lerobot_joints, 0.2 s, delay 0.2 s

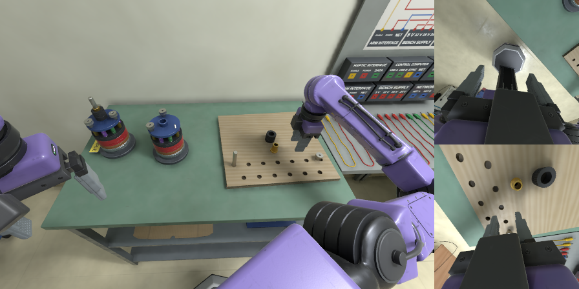R joints 130 117 65 119 -48 -137 0, 317 -522 102, 0 0 -100, 84 -55 0, 38. L joints 147 36 71 114 103 108 -145, 349 85 306, 0 0 -100, 0 -100 0, 94. Torso joints 678. Base. Head -34 49. Camera 115 -44 591, 55 -37 -75, -56 -83 0
{"right_j1.pos": 129.7, "right_j2.pos": 117.1, "right_j3.pos": 64.7, "right_j4.pos": 118.9, "right_j5.pos": -47.9, "right_j6.pos": -137.3, "right_j7.pos": -0.4, "right_grip.pos": 40, "left_j1.pos": 147.4, "left_j2.pos": 35.6, "left_j3.pos": 70.6, "left_j4.pos": 114.0, "left_j5.pos": 103.4, "left_j6.pos": 107.8, "left_j7.pos": -144.7, "left_grip.pos": 100, "t1.pos": 677.5, "forward.pos": 0.0, "left.pos": 0.0, "turn_left.pos": 0.0, "pan.pos": -34.4, "tilt.pos": 48.6}

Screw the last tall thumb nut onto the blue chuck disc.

{"right_j1.pos": 133.1, "right_j2.pos": 124.6, "right_j3.pos": 65.6, "right_j4.pos": 116.5, "right_j5.pos": -48.4, "right_j6.pos": -144.5, "right_j7.pos": -33.8, "right_grip.pos": 40, "left_j1.pos": 147.4, "left_j2.pos": 35.6, "left_j3.pos": 70.6, "left_j4.pos": 114.1, "left_j5.pos": 103.4, "left_j6.pos": 107.8, "left_j7.pos": -144.7, "left_grip.pos": 100, "t1.pos": 677.7, "forward.pos": 0.0, "left.pos": 0.0, "turn_left.pos": 0.0, "pan.pos": -34.4, "tilt.pos": 48.6}
